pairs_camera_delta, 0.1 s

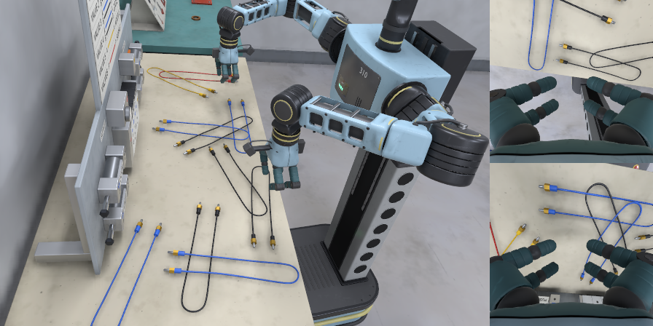R -68 -293 1419, -11 75 65, 26 65 -71, 36, tips 19 -26 110, 19 26 110, -19 26 110, -19 -26 110. L 72 47 954, -11 75 65, -26 -65 71, 36, tips 19 26 111, 19 -26 110, -19 -26 110, -19 26 110. Base. Camera 842, 11 -75 -65

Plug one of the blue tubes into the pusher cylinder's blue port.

R: position x=+0 y=+0 z=+0 grip=+1 thumb thumb_x=+0 thumb_y=+0 thumb_z=+0 index index_x=+0 index_y=+0 index_z=+0 middle middle_x=+0 middle_y=+0 middle_z=+0 ring ring_x=+0 ring_y=+0 ring_z=+0 | L: position x=+0 y=+0 z=+0 grip=+1 thumb thumb_x=+0 thumb_y=+0 thumb_z=-1 index index_x=+0 index_y=-1 index_z=+0 middle middle_x=+0 middle_y=-1 middle_z=+0 ring ring_x=+0 ring_y=+1 ring_z=+0 | base forward=+42 left=+37 turn_left=-2.3
